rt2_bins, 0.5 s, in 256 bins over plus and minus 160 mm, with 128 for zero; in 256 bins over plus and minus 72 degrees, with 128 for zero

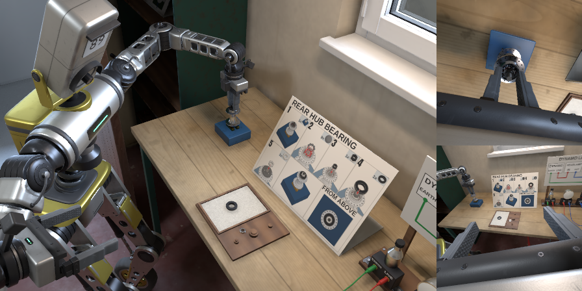R 321 -373 441, 47 84 -26, 88 -46 10, 110. L 356 468 144, 0 0 -100, 74 -67 0, 25. Base. Camera 664 -742 1019, -22 73 -65, 96 29 0

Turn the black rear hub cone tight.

0 128 128 128 128 128 128 0 128 128 128 128 129 231 198 128 128 128
